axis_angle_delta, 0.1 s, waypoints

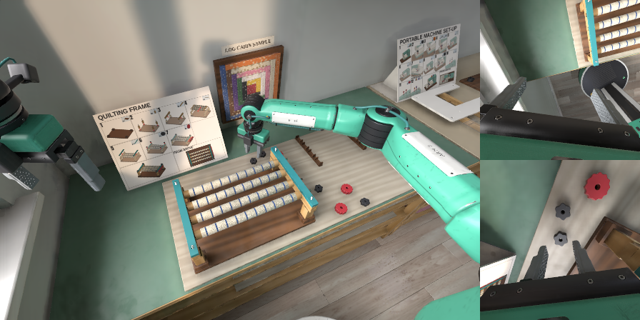R 736 -312 69, 1 0 -100, -96 -26 -1, 42. L 664 196 426, 0 0 -100, -71 -71 0, 110. Base. Camera 296 112 709, 52 -42 -75, -67 -74 -5

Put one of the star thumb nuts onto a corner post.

right position: -0.1 0.0 -3.8
left position: 0.0 0.1 0.0; rotation: -0.26 -0.84 0.47 0.2
base: 0.0 0.0 0.0
